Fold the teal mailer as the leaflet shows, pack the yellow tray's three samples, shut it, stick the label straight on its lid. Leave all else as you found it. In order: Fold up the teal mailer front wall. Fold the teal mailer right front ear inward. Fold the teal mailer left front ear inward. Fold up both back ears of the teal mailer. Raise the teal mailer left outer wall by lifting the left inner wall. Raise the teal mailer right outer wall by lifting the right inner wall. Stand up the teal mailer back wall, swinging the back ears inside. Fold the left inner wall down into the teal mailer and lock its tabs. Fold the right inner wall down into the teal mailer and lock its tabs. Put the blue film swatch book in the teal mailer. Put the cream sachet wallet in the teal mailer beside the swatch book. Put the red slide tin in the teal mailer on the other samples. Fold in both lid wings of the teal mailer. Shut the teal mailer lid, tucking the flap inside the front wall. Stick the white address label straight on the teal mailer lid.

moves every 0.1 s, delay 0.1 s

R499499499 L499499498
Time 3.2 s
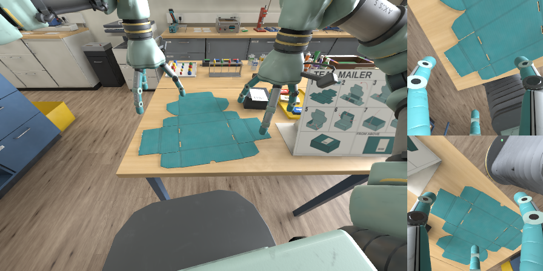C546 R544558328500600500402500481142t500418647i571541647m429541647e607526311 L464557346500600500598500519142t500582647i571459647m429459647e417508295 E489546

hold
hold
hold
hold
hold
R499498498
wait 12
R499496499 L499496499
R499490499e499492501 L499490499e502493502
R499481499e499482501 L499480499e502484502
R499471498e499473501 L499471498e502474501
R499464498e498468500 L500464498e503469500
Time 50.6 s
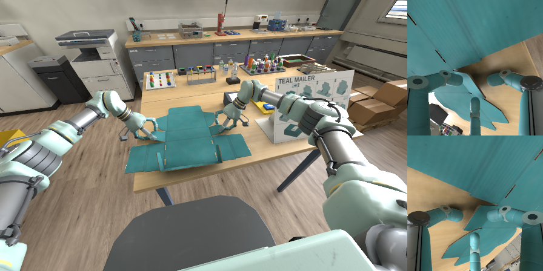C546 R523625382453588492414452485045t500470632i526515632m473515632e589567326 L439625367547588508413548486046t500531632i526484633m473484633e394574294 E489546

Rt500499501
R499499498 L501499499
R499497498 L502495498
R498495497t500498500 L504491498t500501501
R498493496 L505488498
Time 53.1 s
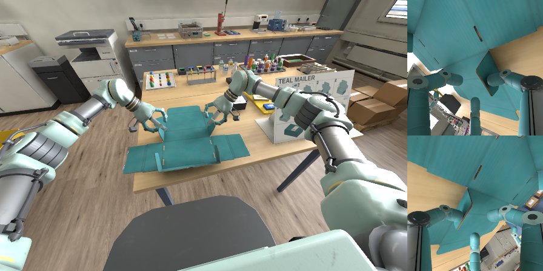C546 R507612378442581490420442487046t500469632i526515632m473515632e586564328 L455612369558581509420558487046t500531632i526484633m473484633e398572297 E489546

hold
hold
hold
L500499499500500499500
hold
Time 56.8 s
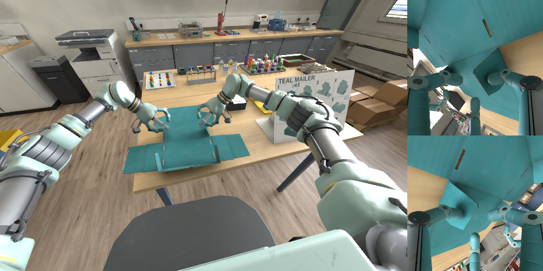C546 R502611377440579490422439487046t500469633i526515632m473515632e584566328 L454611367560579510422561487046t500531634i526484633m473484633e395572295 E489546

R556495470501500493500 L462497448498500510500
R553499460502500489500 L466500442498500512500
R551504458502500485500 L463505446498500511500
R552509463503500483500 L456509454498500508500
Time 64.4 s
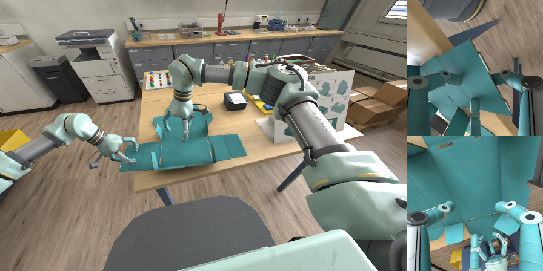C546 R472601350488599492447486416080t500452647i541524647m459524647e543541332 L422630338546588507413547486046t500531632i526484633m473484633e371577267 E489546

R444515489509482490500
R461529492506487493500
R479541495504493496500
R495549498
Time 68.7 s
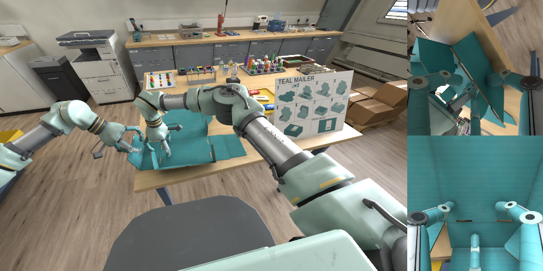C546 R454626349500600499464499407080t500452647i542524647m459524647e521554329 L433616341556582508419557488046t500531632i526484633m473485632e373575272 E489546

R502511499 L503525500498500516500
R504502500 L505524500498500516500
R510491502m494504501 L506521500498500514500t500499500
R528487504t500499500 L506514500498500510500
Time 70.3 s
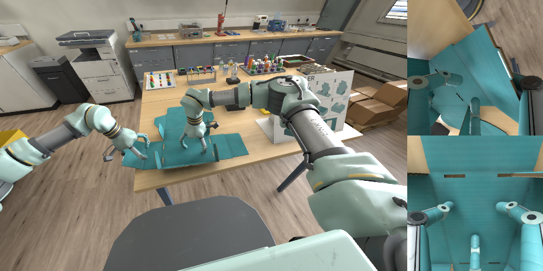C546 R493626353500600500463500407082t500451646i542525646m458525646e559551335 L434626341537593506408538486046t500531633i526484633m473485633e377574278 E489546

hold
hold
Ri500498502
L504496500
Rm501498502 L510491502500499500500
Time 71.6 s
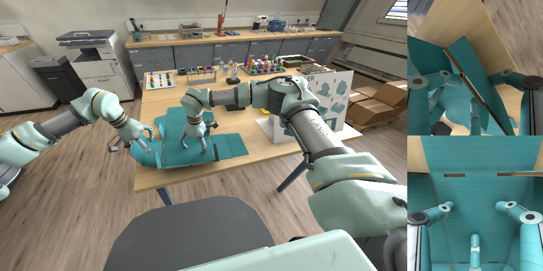C546 R492626353500600500463500407081t500452647i542524647m459524647e559551335 L443614343528596505405529485047t500532633i526484633m473485633e382566286 E489546

Rt500502500 L521479503498500508500
Ri499498501 L522482503498500508500
Rt500502499 L524484504498500509500
L526487504499500509500
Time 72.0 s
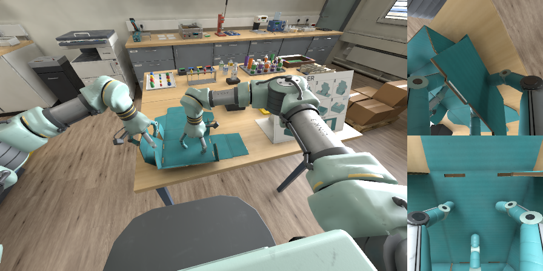C546 R492626353500600500463499407080t500452647i542524647m459524647e559551335 L449608344520598503403520484046t500531632i526484633m473485633e388559293 E489546

Rt500501499i498497501m500498500 L527489504499500509500
L527492505499500509500
Rm500499501 L527494505498500509500
L528496505498500509500
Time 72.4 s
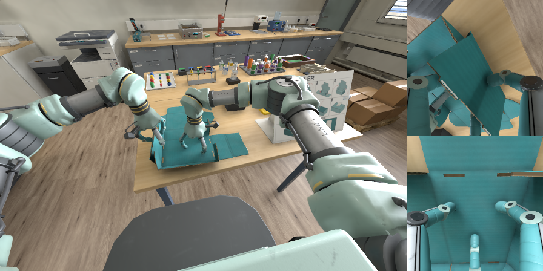C546 R492626353500600499463499407079t500453646i542524646m458523646e559551335 L456605345510599502402510484046t500530632i526484633m473485633e397554299 E489546

Rt500499501 L524498504499500508500
Ri498498502 L516499502t500499500
Rm500500501
L502499500
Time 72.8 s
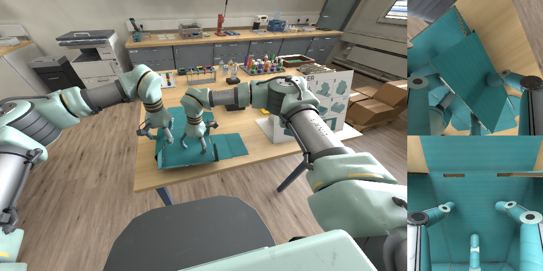C546 R492626353500600499463499407079t500453647i542524647m458524647e558551335 L462605346503600501401503484046t500530633i526484633m473485633e404551304 E489546

R503513500t500498500 Lt500499500
Lt500500501
hold
Rt500498500i499498501
L494499499500500497500
L481497497501500491500
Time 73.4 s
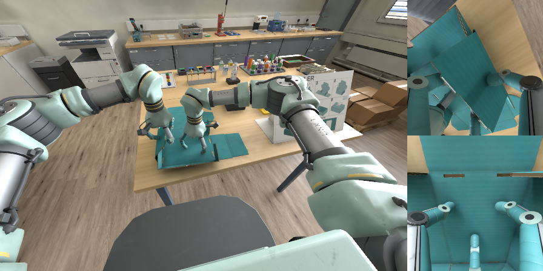C546 R492626353500600499463499407080t500453646i541524647m458524647e559551335 L462605346503600501401503484046t500531633i526484633m473485633e404551304 E489546

L468497495502500488500
Rt500497501 L460500494502500488500t500500501
L459506493501500492500
L462512494t500501500
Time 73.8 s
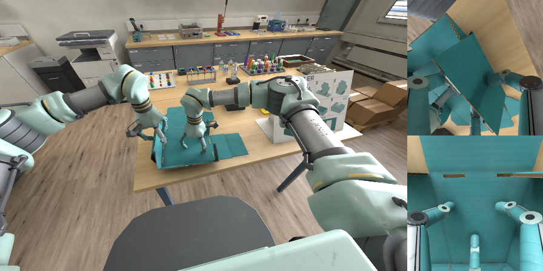C546 R492626353500600499463499407080t500452647i541524646m458524647e559551335 L453604344514599502402515484046t500531634i526484633m473485633e392556296 E489546

L464514494500500498500
Rm501500500 L464511495500500498500t500500499
R503505502t500507495i492495495m508496495 L465501495500500498500
R502491504t500512491i489494491m511494491 L468486495500500498500
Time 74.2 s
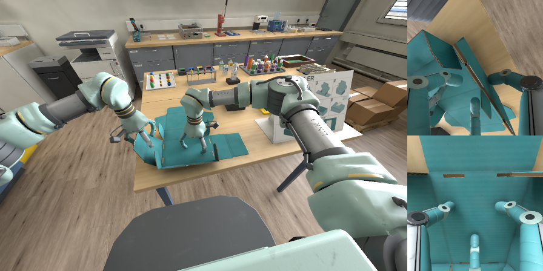C546 R492626353500600499463499407080t500453647i541524646m458524646e559551335 L441608343518598503403518484046t500531633i526484633m473485633e383558288 E489546

R502472507t500512491i489493491m511494491 L475472496t500500499
R502447508t500508493 L482460496500500501500
R510439508500504501500t500502497i497498494m504498494 L498457498500504503500t500504505i508496510m492495510
R521447508499510503500i497498496m504498496 L519461504501511504500t500514513i512493513m488493513
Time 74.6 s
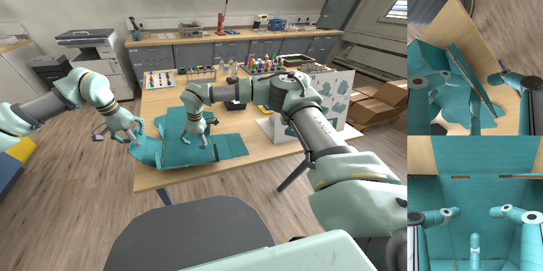C546 R493618354500600500463500407053t500466636i530517637m470517637e560543333 L433600340519598502403519484047t500531633i527484633m473484633e380552283 E489546

R533464509497517504500t500500499 L541473510501518505500t500516513
R542480509496522505500t500501498m501499499 L556487514502523505500t500511507i508496505m493496505
R547490508495524505500t500503497i499500499 L563498515501524505500t500506503
R548496506496524506500t500504500i496498498m504498498 L564504514502525504500t500501500
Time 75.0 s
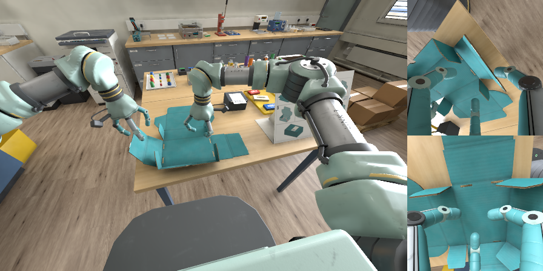C546 R503606358496600497447496415048t500467634i527516633m473516633e572540331 L444592344514599501401514503078t500547647i540477646m460477646e391545294 E489546

R548499505496524505500t500509498i488493494m512493494 L564506513502524504500
R548501504496524505500t500501500i499499500m501500500 L563506512502524504500
R549501504495524505500t500498499i504502502m496502502 L563506512502524504500
R549501504496524505500 L563506512502525503500
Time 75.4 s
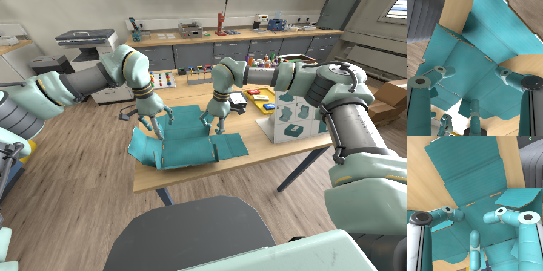C546 R517606359489599495428488432036t500472633i522512631m478513631e587543327 L464595348509600499405509529080t500548647i542476647m458476646e408543304 E489546

R547505504496524505500 L563507513502525503500
R544513502496524505500 L563507512502525503500
R540521500496524505500 L563507512502524504500
R538527499496524505500 L563506512502524504500
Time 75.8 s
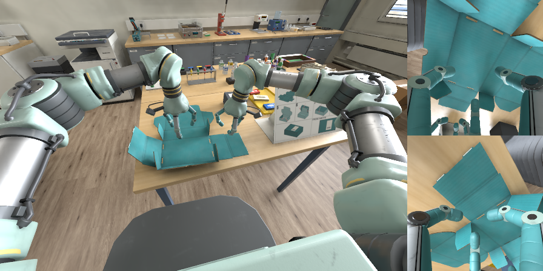C546 R532608361481598494413481454045t500469632i526515633m474515633e600548321 L484597353505600498416505554080t500548647i542476647m458476646e428542310 E489546

R535530498496523505500 L558512511502523504500
R533532497496522504500 L551522509502521503500
R527531494497517502500 L537534505502517502500
R519531491499511499500 L521544502
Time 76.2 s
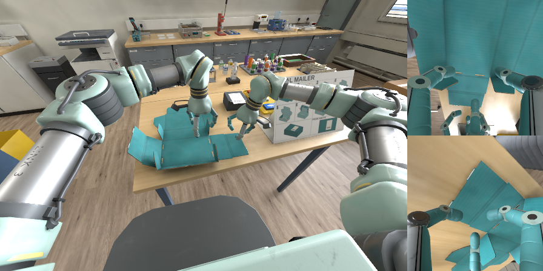C546 R542618361475597495406474478045t500469632i526515633m474515633e609555314 L502602356500600499432501573080t500548647i542476647m458476646e447544313 E489546

R510527491 L508550500
R503522493e502510498 L500552499e506540501
R499515496 L499546498
R499508498500500499500 L499537498500500500500
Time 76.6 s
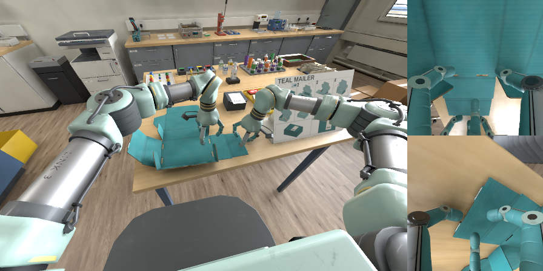C546 R546627358476597496404475485045t500469632i526515633m474515633e612559313 L505618357500600500437500578080t500548647i542476647m458476646e450555313 E489546

L500527498
L500522498
L499516499
Rt500499501 L499513499
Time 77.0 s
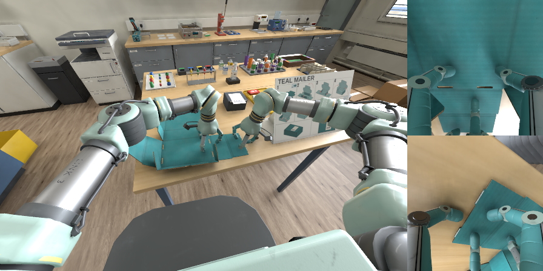C546 R547629359476597496404476485045t500470632i526515633m474515633e611559313 L506626357500600500437500578080t500548647i542476646m459476646e451560314 E489546

hold
Li499499501
Lm499500501
hold
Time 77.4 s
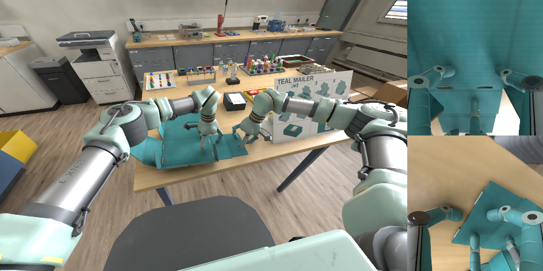C546 R547629359477597496404476485045t500469632i526515633m474515633e611559314 L506626358500600500437500577080t500548647i542476646m459476646e451560314 E489546

Li499499502m499500502
R496500500500500499500t500499501 Lt500501500
R494501499
R491501499500500498500 Li498499502
R491501498 L498513498
R491501498500500498500 Lm498500502
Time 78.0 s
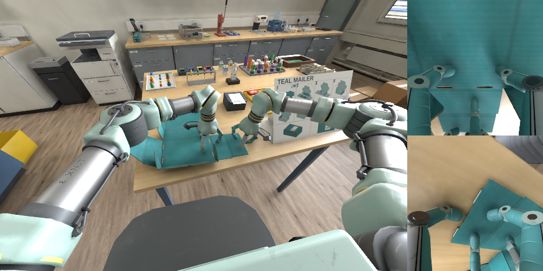C546 R545629359478597497404478485045t500469633i526515633m474515633e610559316 L506626358501600500437501578080t500548646i543476646m459476646e451560314 E489546

R492501498500500500500 Li498498502
R494498499499500505500
R497495499498500511500t500499501 Li498498502m498499502
R499493499497500517500 Li497498502
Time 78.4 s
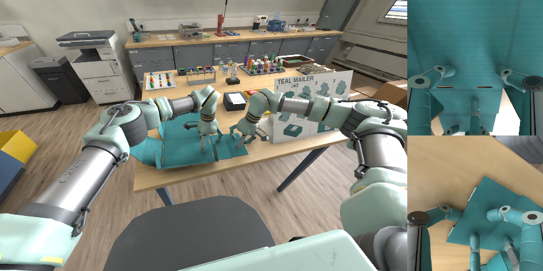C546 R543629359477597496404477485047t500467633i526515633m474515633e610560315 L506626358501600499437501578080t500548646i542477646m459476647e451560314 E489546

R500491500497499520500 Lm497499502
R501490500497500521500t500502499
R501489500497500521500t500504499 Lm497499501
R500489500497500520500
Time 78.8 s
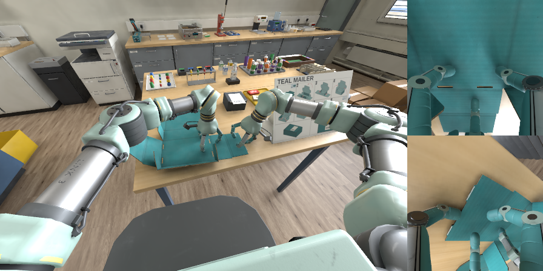C546 R543626359459591493410458486048t500466634i526515633m474515633e615563310 L506626358501600499437501578080t500548646i542477647m459477647e451560314 E489546

R499488500498500518500t500505498 Li497497501m497498501
R498487500498500514500 Lt500500501
R496487499499500509500t500506498 Lm496498501
R495486499499500506500
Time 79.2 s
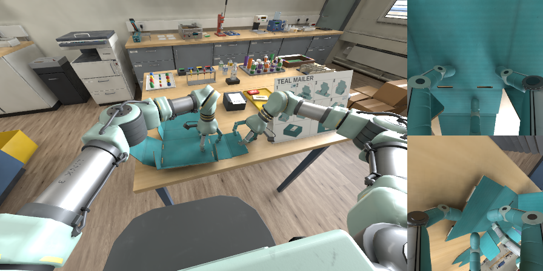C546 R543622359443582491419442487046t500468632i526515633m474515633e618565307 L505626358501600499437501578080t500548647i542476647m459476647e450560314 E489546

R494486499
R492486499t500504500
R491487499500500502500
R492490499
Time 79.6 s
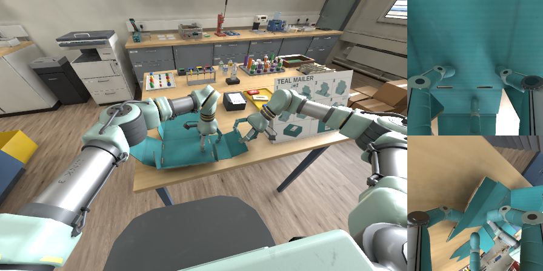C546 R542619359440580491421440488045t500469632i526515633m474515633e618564307 L505626358500600500437501578080t500548647i542476647m459476646e451560314 E489546

Rt500502501
Li497497501
Lm496498501
R496499499 Lt500501499
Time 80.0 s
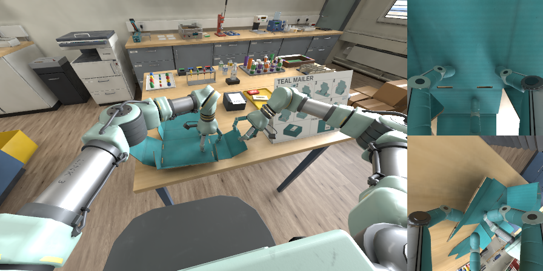C546 R541617359440579491422439488045t500470633i526515633m474515633e618564307 L505626358500600500437500578080t500548647i542476646m459476646e450560314 E489546

Li496497501m495498501
R494496499
R490492498t500502501
R486487498t500501501 Lt500500501
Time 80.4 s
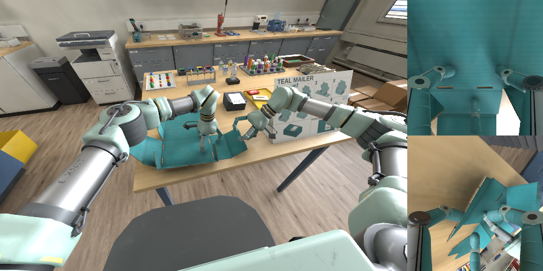C546 R541616358440579491422439488045t500469633i526515633m474515633e618564307 L505626358501600499437501578080t500548646i542476646m458476646e450560314 E489546

R483485497 Li497498502
R480486497
R479488497 Lm496499502
R478493496
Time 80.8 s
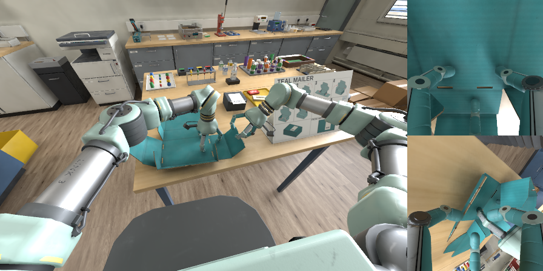C546 R536611358440579491422439488045t500470633i526515633m474515633e617562309 L505626358500600499437501578080t500548647i542476647m458476646e451560314 E489546

R478498496
R479503496500499499500t500500501
R481509497500499497500
R485510498
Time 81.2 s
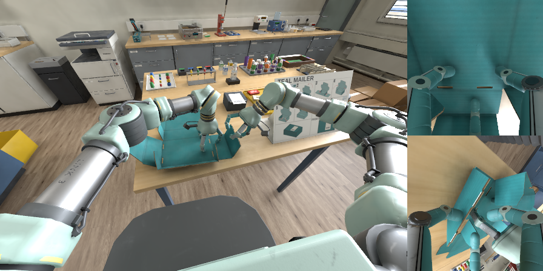C546 R530612357440580491421440487045t500469634i526515633m474515633e614563311 L505626358501600499437501578080t500548647i542476647m458476647e451560314 E489546

R490507499500500498500
Rt500500501
Rt500499500
R499500499
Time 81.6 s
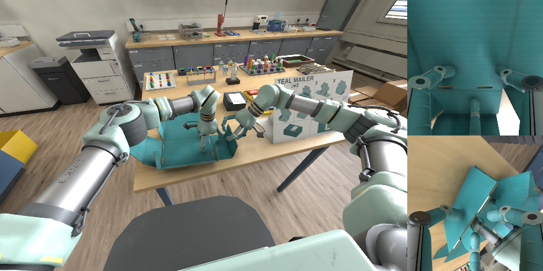C546 R528614357442581491420441487046t500468635i526515633m474515633e613563313 L505626358501600499437501578080t500548647i542476647m458476647e451560314 E489546

hold
Rt500501500
hold
R499501500500500499500t500502500
R499507500501500496500 Lm495498501
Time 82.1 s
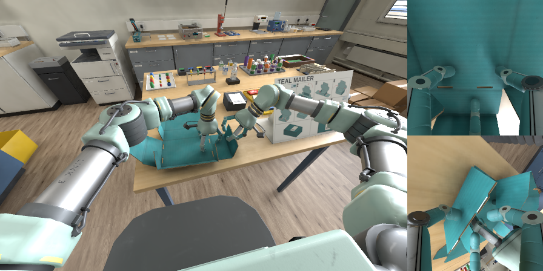C546 R528614356442581491420441487046t500468634i526515633m474515633e613563312 L505626358501600499437501578080t500548647i542476647m458476647e451560314 E489546

R499513500501500492500
R499518500502500490500
R498520500502500489500
R497520500502500489500
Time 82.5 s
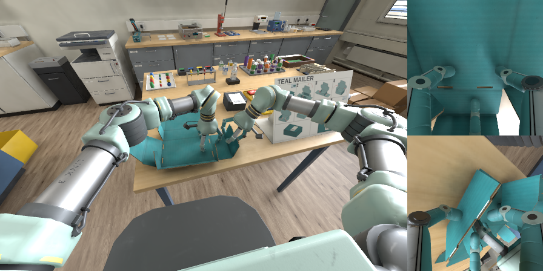C546 R529619356449586492415449486046t500468634i526515633m474515633e611563314 L505626358501600499437501578080t500548647i541476647m458476647e451560314 E489546

R496519499502500489500 L499511498
R495517499502500489500 L498501498i498498501
R494515499502500490500 L492491497
R495510499501500493500t500502500 L473487493
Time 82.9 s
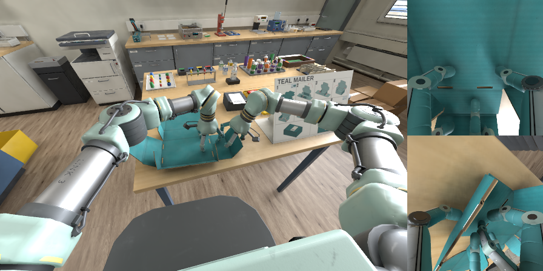C546 R528625356460591494410459485046t500468634i526515633m474515633e607563316 L505626358500600499437501578081t500548647i540475647m457475647e450559314 E489546

L452485489
L434487484i501501499m502501499
Rt500500499 L427492481i502502499m504502499
L426497481
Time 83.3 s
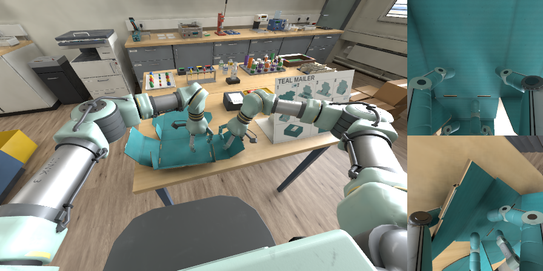C546 R527626355463593494409462485045t500470634i526515633m474515633e606563317 L488622353500600500437500578081t500548647i540475647m456475647e431556312 E489546

Rt500499499 L431501484
Rt500499499 L447508488
L465515492
L483520495
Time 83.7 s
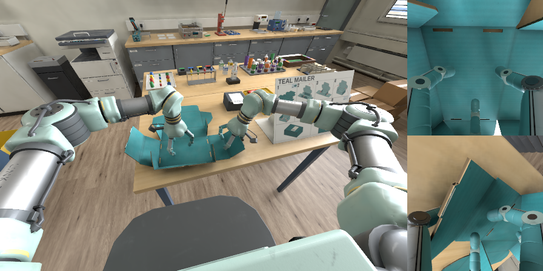C546 R528626355463593494409462485046t500469633i526515633m474515633e606563317 L470624350500600500437500578081t500548647i542476647m458476647e414557307 E489546

L493519497
L498514498
L498513498m501500500
hold
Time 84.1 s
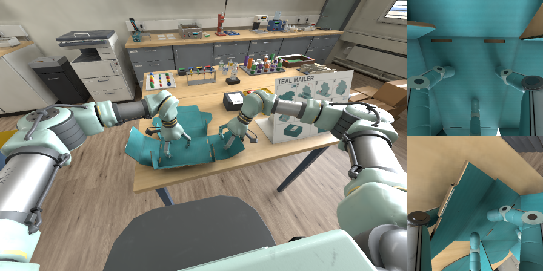C546 R528626356463593494409462485046t500469633i526515633m474515633e606563318 L468626350500600500437500578081t500549647i542476646m458476646e412558308 E489546

Lt500499500
hold
R499499500 Li500501502m502500501
hold
Lm502501502
R498499500
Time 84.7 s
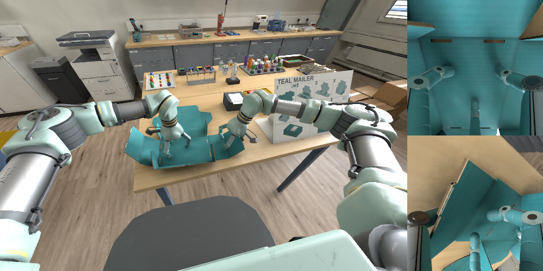C546 R528626356463593494409462485046t500469633i526515633m474515633e605563318 L468626350500600500437500578081t500548647i542475646m458475646e413558308 E489546

hold
Li499501502
hold
R499499500 Lm502501501
Rt500501500
Li499502502
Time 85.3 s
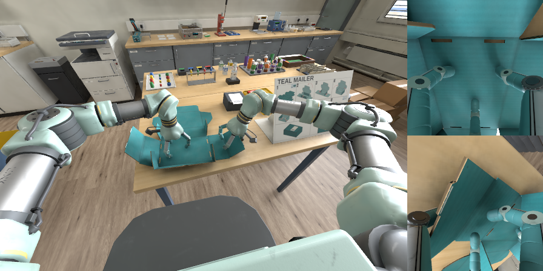C546 R527626356463593494409462485046t500469633i526515633m474515633e605563318 L468626350501600499437501578081t500548647i542476646m458476647e413558308 E489546

R495496499 Lm503501501
R489490499500501499500
R485484498
R483480498501501498500t500501499e488487509
R484478498501501496500
